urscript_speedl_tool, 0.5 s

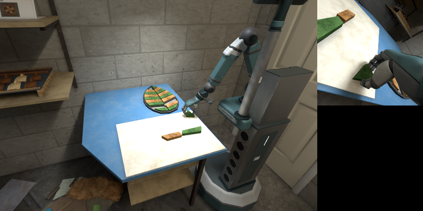R 242 679 953, 0 100 8, -100 1 -7, 41, tips 15 17 125, 22 75 126, 4 71 125. Base. Camera 711, 1 54 84, 100 -2 0

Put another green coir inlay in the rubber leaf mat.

speedl(in_tool([-0.021, 0.036, -0.071, 0.02, 0.01, 0.02]), a=5)
rq_move(184)
set_thumb([0.000, 0.000, 0.000])
set_index([0.000, 0.000, 0.000])
set_middle([0.000, 0.000, 0.000])
set_base([0.000, 0.000, 0.000])
